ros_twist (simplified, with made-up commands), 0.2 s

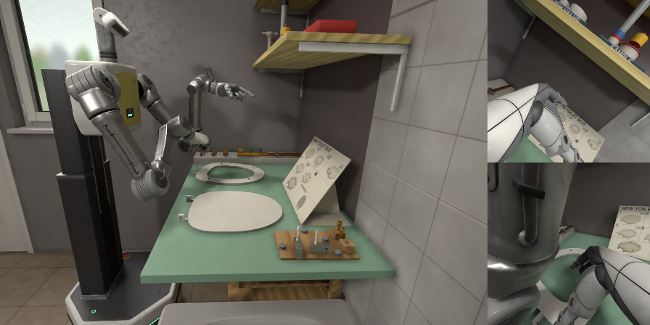R 402 156 948, -12 56 -82, 98 21 0, 72, tips 9 -9 133, 17 110 135, 6 47 80, -11 44 71. L 613 56 1240, 51 -80 -31, -84 -54 3, 72, tips 9 9 133, 17 -110 135, 7 -47 81, -11 -43 72. Base. Camera 544 -1125 1281, 7 95 -30, 100 -6 2

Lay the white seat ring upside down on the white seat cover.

right_twist: {linear: {x: 0.005, y: -0.022, z: -0.046}, angular: {x: 0.00, y: 0.00, z: 0.00}}
right_gripper: {position: 0.059}
right_thumb: {thumb_x: 0.011, thumb_y: 0.034, thumb_z: 0.001}
right_index: {index_x: 0.004, index_y: -0.037, index_z: 0.000}
right_middle: {middle_x: 0.000, middle_y: 0.000, middle_z: 0.000}
right_ring: {ring_x: 0.000, ring_y: 0.000, ring_z: 0.000}
left_twist: {linear: {x: 0.011, y: 0.047, z: -0.038}, angular: {x: 0.06, y: 0.03, z: 0.00}}
left_gripper: {position: 0.058}
left_thumb: {thumb_x: 0.006, thumb_y: -0.035, thumb_z: 0.001}
left_index: {index_x: 0.000, index_y: 0.035, index_z: 0.002}
left_middle: {middle_x: 0.000, middle_y: 0.000, middle_z: 0.000}
left_ring: {ring_x: 0.000, ring_y: 0.000, ring_z: 0.000}
cmd_vel: {linear: {x: 0.000, y: 0.000}, angular: {z: 0.00}}
